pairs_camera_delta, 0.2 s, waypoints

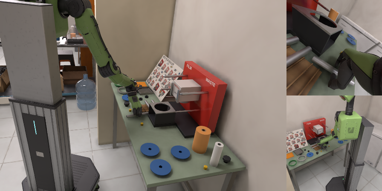R -41 136 1447, -3 89 46, 41 43 -80, 16, tips 18 25 107, 17 69 108, 7 44 73, -10 40 65. Base. Camera 775, 8 -89 -44

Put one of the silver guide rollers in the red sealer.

position x=+2 y=+3 z=+3 rotation rx=-0.3 ry=-0.2 rz=+0.4 grip=-1 thumb thumb_x=+0 thumb_y=+0 thumb_z=+1 index index_x=+0 index_y=+1 index_z=+0 middle middle_x=-1 middle_y=+0 middle_z=+1 ring ring_x=+0 ring_y=+0 ring_z=+0 | base forward=+0 left=+0 turn_left=+0.0
